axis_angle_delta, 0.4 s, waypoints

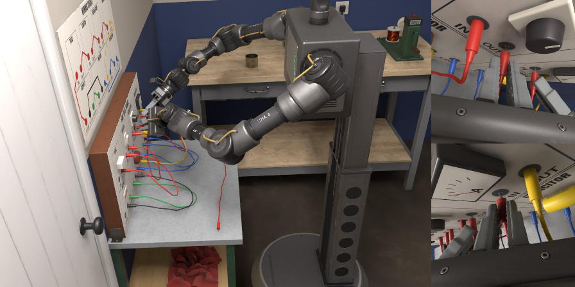R 711 -205 222, 70 50 -51, -1 -71 -71, 11. L 706 -97 221, 70 -50 -51, 0 -71 70, 10. Base. Camera 369 1450 1128, 2 -84 -54, -100 0 -5

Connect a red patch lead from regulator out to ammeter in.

right position: 1.6 0.0 0.1; rotation: 0.29 -0.96 0.03 0.4; gripper: 0.0
left position: 1.7 0.0 0.1; rotation: -0.51 -0.58 0.64 0.3; gripper: 0.0
base: 0.0 0.0 0.0
